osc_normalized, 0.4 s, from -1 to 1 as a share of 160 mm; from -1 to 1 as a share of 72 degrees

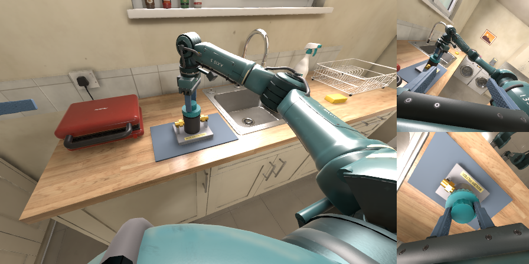R 577 -187 159, 0 0 -100, -78 62 0, 48. L 399 184 336, 11 -99 -7, -92 -13 36, 110. Camera 107 -31 462, 69 -27 -67, -37 -93 0

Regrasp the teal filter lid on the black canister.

[-0.004, -0.005, -0.001, 0.000, 0.001, 0.091, -0.05, 0.000, 0.000, 0.000, 0.000, 0.000, 0.000, -1.00]
